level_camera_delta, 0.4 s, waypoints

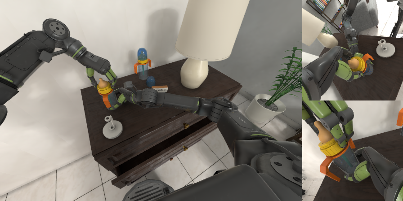R -201 430 382, -81 54 -24, -29 -1 96, 52, tips 18 10 125, 23 76 124, 6 78 124, -10 43 55, -22 42 51. L -200 315 385, 1 100 2, -100 1 9, 46, tips 27 -13 124, 21 -78 125, 3 -71 125, -11 -43 56, -22 -42 51. Base. Camera 454, 0 73 68, 100 0 0

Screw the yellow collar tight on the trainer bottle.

R500500499498497499485t498546486i499480495m500483496r500500500l500500500 L499500497499494502485t482457486i501524494m502518493r501501500l501501501 B500500500
